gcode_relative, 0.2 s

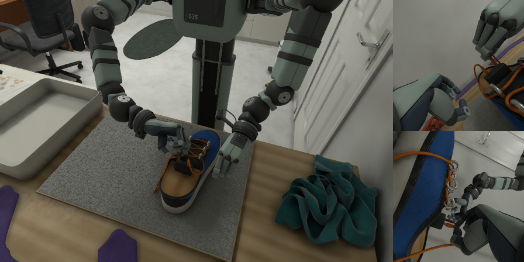R 619 94 141, 70 60 -39, -53 80 28, 0, tips 13 33 90, 16 44 92, 6 37 58, -8 34 52. L 622 188 115, 52 -22 -83, -84 7 -54, 7, tips 15 -25 91, 15 -53 92, 6 -36 62, -8 -34 55. Base. Camera 939 224 582, -68 -19 -71, -30 95 3

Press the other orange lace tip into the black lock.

T1 G91 G1 X-0.1 Y0.1 Z-0.3 A0.0 B0.0 C0.0 S0.5
T1 M100 (thumb) -0.3 2.1 -1.7
T1 M100 (index) 0.1 -0.9 -1.0
T1 M100 (middle) 0.1 0.0 -1.1
T2 G91 G1 X0.0 Y0.0 Z0.0 A0.0 B0.0 C0.0 S7.1
